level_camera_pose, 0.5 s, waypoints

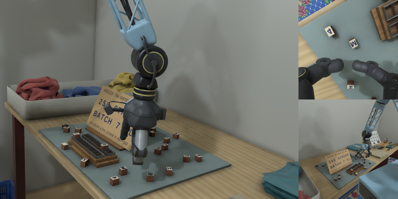R -8 378 815, -5 100 1, -13 -2 99, 15, tips 0 -21 158, 30 124 158, 0 18 160, -30 121 161. Base. Camera 443, 2 25 97, 100 -8 0
R498594454495600501487498599015t500500500i500500500m500500500r500500500 B500500500

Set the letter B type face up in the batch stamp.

R509596449501600501504499600016t500501500r500505495
